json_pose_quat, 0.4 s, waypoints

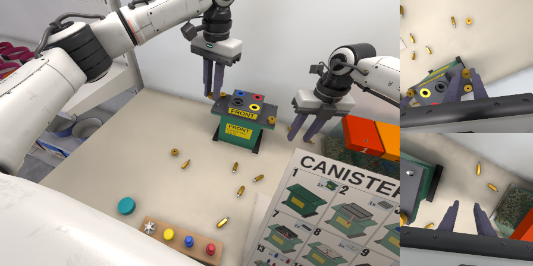R 601 -128 78, 0 0 -100, 28 -96 0, 39. L 570 170 186, -1 0 -100, 30 96 0, 22. Base. Head 23 49. Camera 142 30 508, 61 26 -75, 39 -92 0
{"right": {"position": [0.601, -0.128, 0.078], "rotation": [0.001, 0.990, 0.141, 0.000], "gripper": 0.039}, "left": {"position": [0.570, 0.170, 0.186], "rotation": [0.006, -0.150, -0.989, 0.001], "gripper": 0.022}, "base": [0.000, 0.000, 0.000], "head": [0.400, 0.849]}

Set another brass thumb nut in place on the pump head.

{"right": {"position": [0.601, -0.128, 0.079]}, "left": {"position": [0.583, 0.147, 0.180], "rotation": [0.000, -0.105, -0.994, 0.000], "gripper": 0.000}}
